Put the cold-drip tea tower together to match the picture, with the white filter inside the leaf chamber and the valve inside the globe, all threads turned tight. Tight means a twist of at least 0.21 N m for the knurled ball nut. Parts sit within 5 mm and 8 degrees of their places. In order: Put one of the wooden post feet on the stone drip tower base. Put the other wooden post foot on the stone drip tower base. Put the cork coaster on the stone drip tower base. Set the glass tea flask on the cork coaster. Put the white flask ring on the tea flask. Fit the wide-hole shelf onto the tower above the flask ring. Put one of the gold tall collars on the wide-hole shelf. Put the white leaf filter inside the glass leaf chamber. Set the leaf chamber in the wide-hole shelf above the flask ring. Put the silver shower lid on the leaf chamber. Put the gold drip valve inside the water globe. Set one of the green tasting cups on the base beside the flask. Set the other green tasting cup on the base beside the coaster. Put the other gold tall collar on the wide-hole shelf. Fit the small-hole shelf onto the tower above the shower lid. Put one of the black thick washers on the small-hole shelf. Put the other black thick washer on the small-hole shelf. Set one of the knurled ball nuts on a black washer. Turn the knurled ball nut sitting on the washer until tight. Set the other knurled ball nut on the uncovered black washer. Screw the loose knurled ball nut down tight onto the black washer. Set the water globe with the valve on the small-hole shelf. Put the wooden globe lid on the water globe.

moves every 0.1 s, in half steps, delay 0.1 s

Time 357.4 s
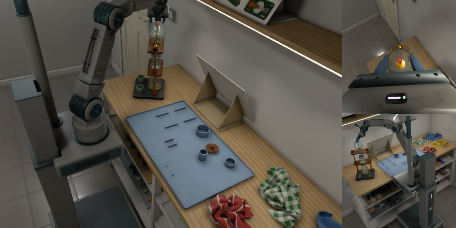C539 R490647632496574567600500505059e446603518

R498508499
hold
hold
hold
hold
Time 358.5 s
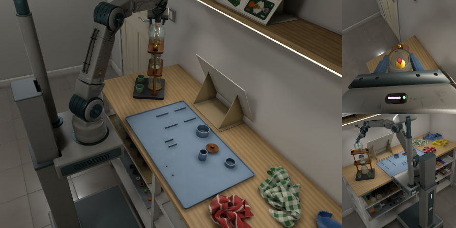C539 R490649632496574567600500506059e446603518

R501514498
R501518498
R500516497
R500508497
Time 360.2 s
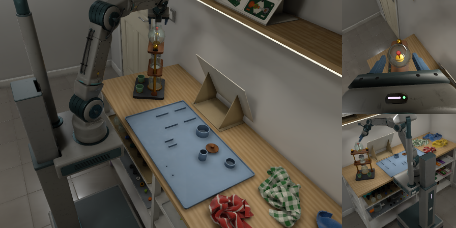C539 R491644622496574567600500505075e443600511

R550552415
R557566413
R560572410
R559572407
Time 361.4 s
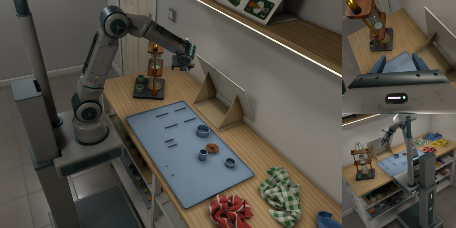C539 R526686566496574567600500505075e455600498

R560574410
R558574408
R558574408500500500500
R560572410
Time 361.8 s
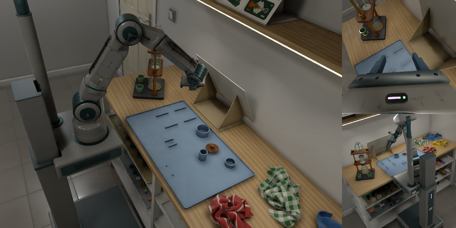C539 R539701547496574567600501506075e468606497

R560572410
R560572410
R558574408
R558574408
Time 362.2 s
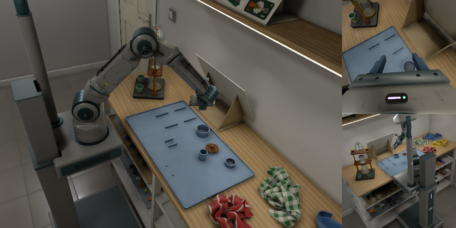C539 R551716528496574567600501506075e483616492

R558574408
R558572408
R557570413
R551564421
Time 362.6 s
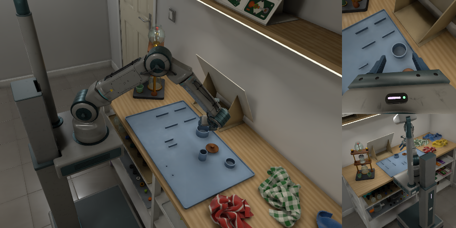C539 R563731509495574567600501506075e497630484

R538548441
R524530463
R511512483
hold
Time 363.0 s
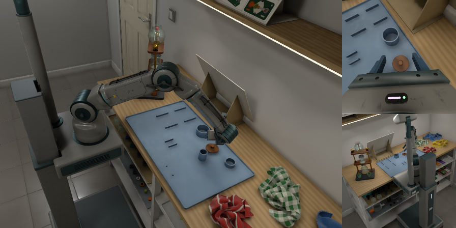C539 R571740499496574567600501506075e505643477

R500500500
hold
hold
hold
hold
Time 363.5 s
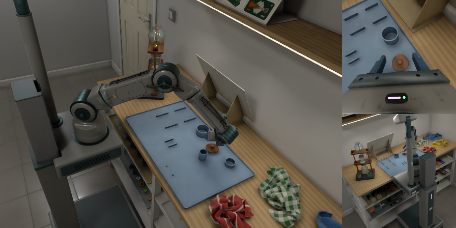C539 R571740498496574567600501506075e505643476

hold
R500500503500498500500
hold
R500500500
hold
R498502499500500500460
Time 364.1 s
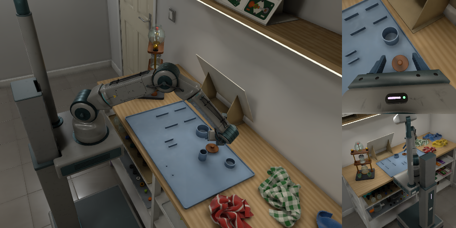C539 R571740499495574567600501507075e506644477

R500516500
R500534503
R502550501
R500556500
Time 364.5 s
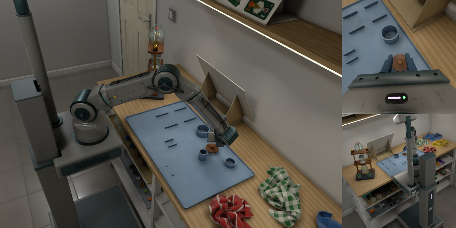C539 R571744499495574567600501507035e507646476

R500550500
R500534500
R500516500
hold
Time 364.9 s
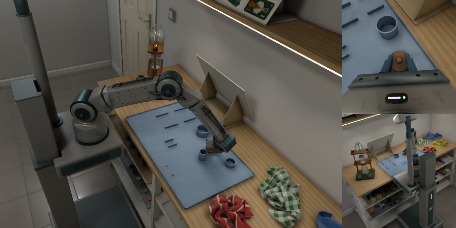C539 R571754499495574567600501507035e509652475

hold
R499500502500500500494
hold
R500500500500500500494
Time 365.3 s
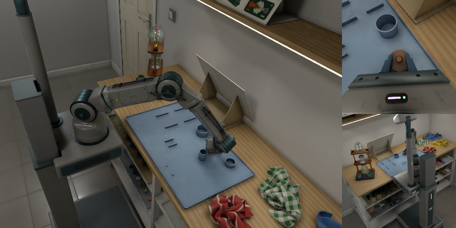C539 R571754499495574567600501507029e510652475

hold
R500500500500500500494
hold
R500500500500500500494
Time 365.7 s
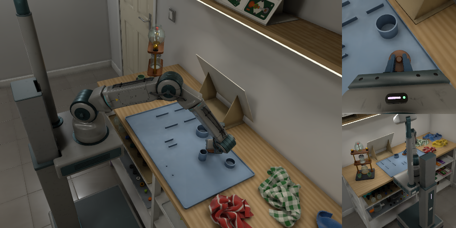C539 R571754499495574567600501507019e510652475

hold
R500496500
R500482500
R499464502
R493434510
R486412522
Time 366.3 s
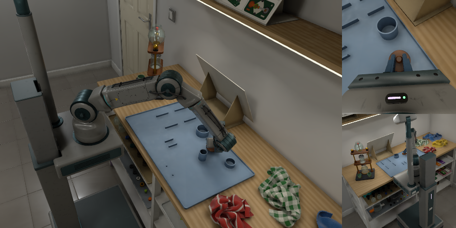C539 R571751499495574567600501506019e509650476

R469406547
R451414571
R441420586500500500500
R439422589e434420550
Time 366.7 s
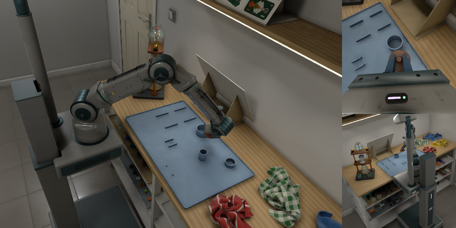C539 R565733507496574567600500506019e500634481

R439422589
R437424588
R439422586
R440424588
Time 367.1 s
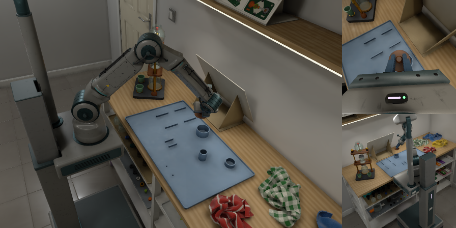C539 R552717526496574567600500506019e486618490

R440424590
R439424589
R439422586
R439422586
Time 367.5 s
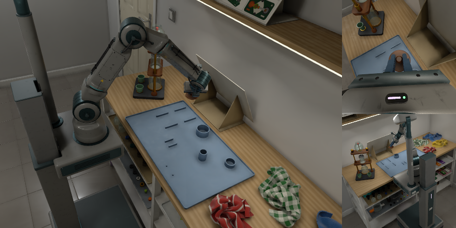C539 R539701544496574567600500506019e470607495

R440424588
R439424589
R440424588
R440424588
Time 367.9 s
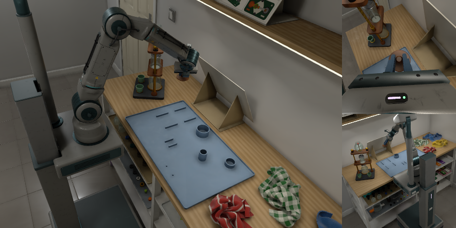C539 R526685562496574567600500506019e455600497

R440424588
R439424589
R439422589
R440424588
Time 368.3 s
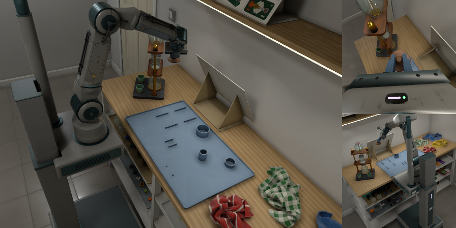C539 R514670580496574567600500506019e445597498

R440424588500502500500
R440424588
R441426586
R447432578
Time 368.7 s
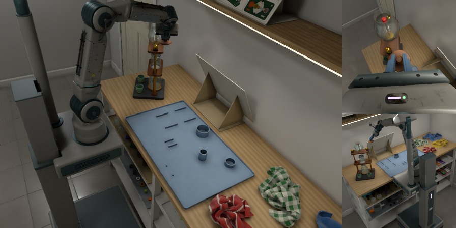C539 R501654599496575567600500505019e440596500

R459448559
R471464541
R482478524
R491484515
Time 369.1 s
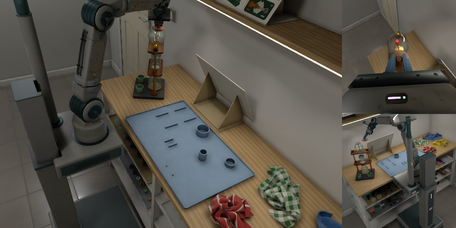C539 R492643612496574567600500505019e439597503

R495492509
hold
hold
hold
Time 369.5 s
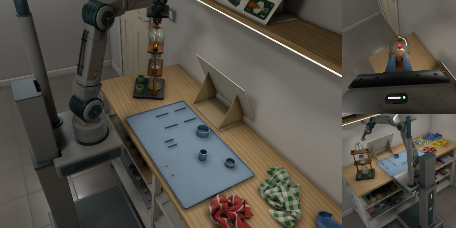C539 R490641614496574567600500505019e439597504

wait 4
R499502514
R498504532
R498508552
R499510560
